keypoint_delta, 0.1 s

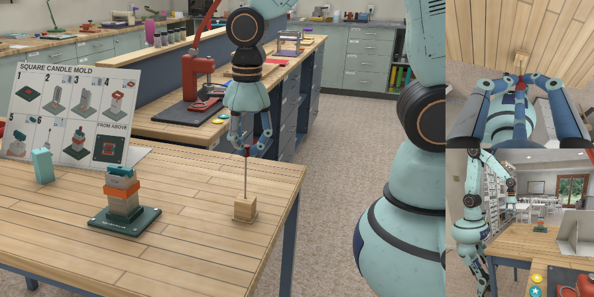R 49 333 784, 0 100 -1, 60 0 80, 11, tips 0 -11 145, 12 7 145, -13 8 145. Base. Camera 507, 0 39 92, 100 0 0

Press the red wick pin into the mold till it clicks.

R500487500494500492506500508t500525484i469483475m531482475 B500500500
